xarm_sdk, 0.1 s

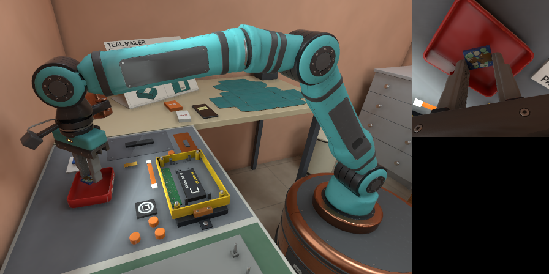R 809 559 46, 0 0 -100, 100 -9 0, 29. Base. Camera 415 875 395, 28 -83 -49, -94 -33 2
arm.set_servo_cartesian([808.5, 558.8, 45.7, -179.8, -0.2, 85.0])
arm.set_gripper_position(223)
base.move(0.0, 0.0, 0.0)

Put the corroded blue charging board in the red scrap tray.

arm.set_servo_cartesian([807.8, 558.4, 28.0, -179.7, -0.2, 84.9])
arm.set_gripper_position(0)
